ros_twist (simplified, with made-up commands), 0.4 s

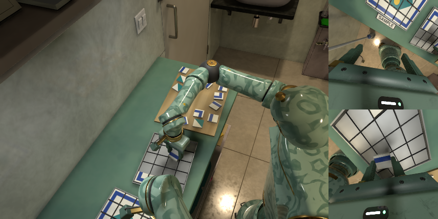R 513 -81 913, -1 -1 -100, 88 -47 0, 43. L 477 250 1087, 1 0 -100, 1 -100 0, 110. Base. Camera 391 454 1801, 17 -64 -75, -98 -18 -8

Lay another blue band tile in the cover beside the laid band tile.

right_twist: {linear: {x: 0.046, y: 0.207, z: -0.027}, angular: {x: 0.00, y: 0.00, z: 0.61}}
right_gripper: {position: 0.039}
left_twist: {linear: {x: 0.000, y: 0.000, z: 0.000}, angular: {x: 0.00, y: 0.00, z: 0.00}}
left_gripper: {position: 0.110}
cmd_vel: {linear: {x: 0.000, y: 0.000}, angular: {z: 0.000}}
